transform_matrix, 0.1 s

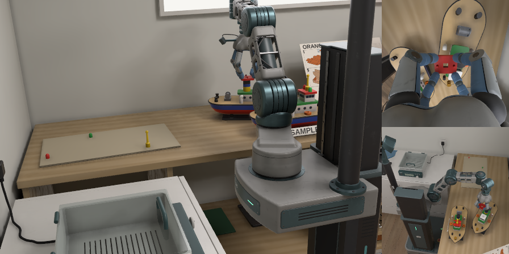R -75 -568 198, 0 1 -100, -85 -53 -1, 51, tips 0 -35 158, 36 0 158, 0 35 158, -34 0 158. Base. Camera 548 1013 557, -22 -92 -32, -97 25 -4
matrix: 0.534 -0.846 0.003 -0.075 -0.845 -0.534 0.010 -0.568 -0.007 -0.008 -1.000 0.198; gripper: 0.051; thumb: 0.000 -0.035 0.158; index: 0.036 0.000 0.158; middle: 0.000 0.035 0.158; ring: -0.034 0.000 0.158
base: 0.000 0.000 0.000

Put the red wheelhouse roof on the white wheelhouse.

matrix: 0.456 -0.890 0.002 -0.107 -0.890 -0.456 -0.001 -0.577 0.002 -0.001 -1.000 0.200; gripper: 0.036; thumb: 0.000 -0.026 0.155; index: 0.023 0.000 0.153; middle: 0.000 0.021 0.153; ring: -0.021 0.000 0.153
